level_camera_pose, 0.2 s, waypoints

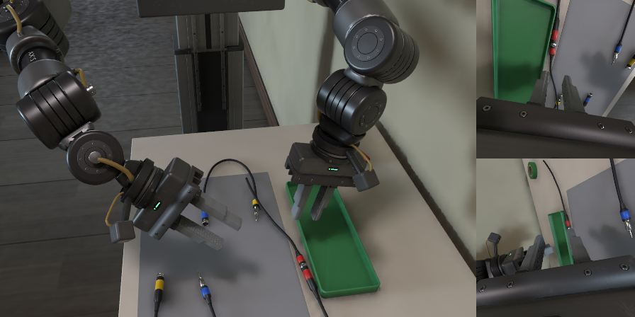R -22 493 434, 82 55 -14, -57 82 -8, 38. L 113 535 516, -22 97 -9, -96 -23 -17, 24. Camera 634, 0 63 77, 100 0 0
R494623359582555486443582492038 L528634379478597491404477483024

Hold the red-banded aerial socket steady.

R492623358583555487444583492038 L526642379490599496402490483024
